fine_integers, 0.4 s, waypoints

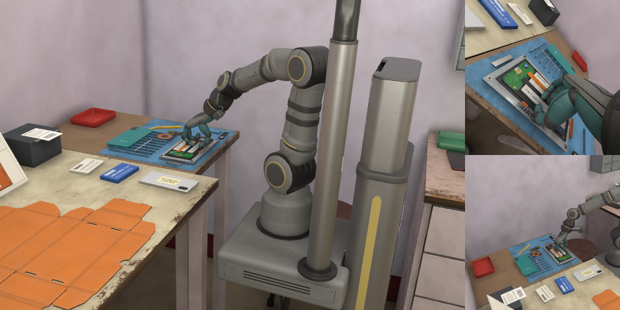R 371 -127 15, -6 1 -100, 100 2 -6, 6, tips 15 26 91, 15 52 91, 5 37 62. Base. Camera -214 1134 581, 32 -86 -39, -93 -36 3
37094,-12654,1477,-21580,-22077,514,567,1484,2610,9074,1500,5188,9077,524,3685,6237,0,0,0

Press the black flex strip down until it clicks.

37094,-12654,2477,-21506,-21985,502,568,1489,2610,9074,1511,5280,9224,521,3702,6246,6,-86,-1
